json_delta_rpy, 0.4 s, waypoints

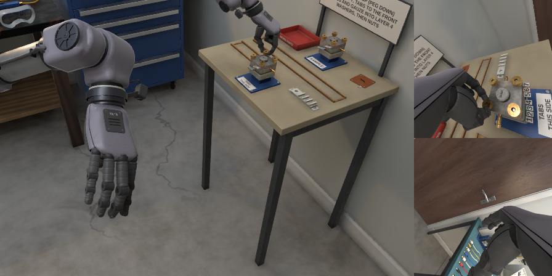R 338 -367 291, -13 -48 -87, 90 -42 10, 96, tips 15 -12 123, 26 105 124, 5 106 125, -16 106 122, -40 102 103. L 242 545 101, 0 1 -100, -98 -20 0, 1, tips 16 -37 122, 22 -63 124, 5 -45 63, -12 -42 56, -28 -39 51. Base. Camera 700 -662 797, -37 65 -66, 86 52 3

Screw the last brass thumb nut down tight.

{"right": {"position": {"x": 0.6, "y": -0.6, "z": 0.4}, "thumb": {"thumb_x": 0.0, "thumb_y": 0.1, "thumb_z": 0.0}}, "left": {"position": {"x": 3.2, "y": -2.4, "z": 1.0}, "rotation": {"roll": -0.5, "pitch": -0.1, "yaw": -14.4}, "grip": 0.00, "thumb": {"thumb_x": 9.1, "thumb_y": -42.4, "thumb_z": -28.4}, "index": {"index_x": -4.2, "index_y": 49.9, "index_z": -37.0}, "middle": {"middle_x": 0.0, "middle_y": 0.0, "middle_z": -0.1}, "ring": {"ring_x": 0.2, "ring_y": 0.9, "ring_z": 0.4}, "little": {"little_x": 0.2, "little_y": -0.1, "little_z": -0.1}}, "base": {"forward": -0.1, "left": -0.2, "turn_left": 0.0}}
